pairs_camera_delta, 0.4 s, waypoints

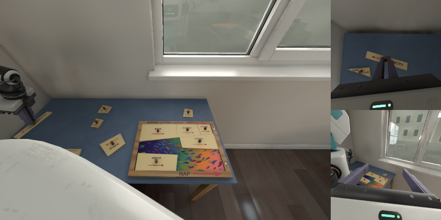R 435 109 -15, -47 -53 71, 88 -27 38, 128. L -667 54 571, -36 69 63, -16 -71 68, 12. Base. Head 26 46. Camera 534, 0 -70 -72

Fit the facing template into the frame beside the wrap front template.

R: position x=+0 y=+0 z=+0 | L: position x=+84 y=-4 z=+0 rotation rx=-0.2 ry=+17.7 rz=+18.4 grip=-11 | base forward=+0 left=+0 turn_left=+0.0 | head pan=-0.2 tilt=-0.1
